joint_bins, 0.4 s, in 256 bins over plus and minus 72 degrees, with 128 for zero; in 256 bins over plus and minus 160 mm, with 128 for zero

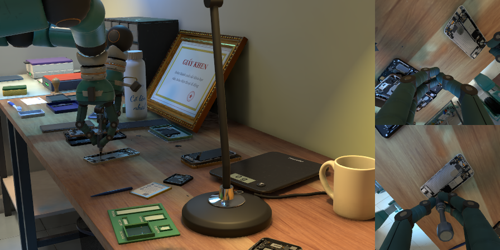R joints 120 51 -97 99 98 -70 101, 508 -82 57, 1 0 -100, 88 -48 1, 3, tips 0 -9 145, 12 9 146, -12 13 145. L joints 107 35 -73 59 -77 93 -91, 562 48 56, -29 -12 -95, -70 -65 29, 0, tips 0 6 145, 12 -4 146, -12 -3 146. Torso joints 383. Base. Camera 172 -1256 391, 43 87 -25, 90 -45 -2

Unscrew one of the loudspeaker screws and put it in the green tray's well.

127 129 130 130 126 126 54 0 128 128 128 128 128 128 128 128 128 128 128 128 128 128 128 128 0 128 128 128 128 128 128 128 128 128 127 128 128 128
